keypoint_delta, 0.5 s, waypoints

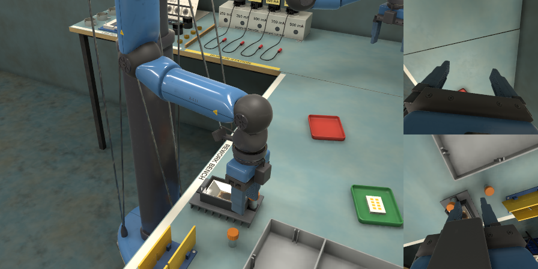R 95 621 642, 0 100 0, -62 0 -79, 45. L 620 508 1263, 5 100 0, 65 -4 -76, 94. Base. Camera 712, 0 57 82, 100 0 0

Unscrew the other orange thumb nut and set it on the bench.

R519488534525499465478500538 L500500500499499499501499501 B500500500
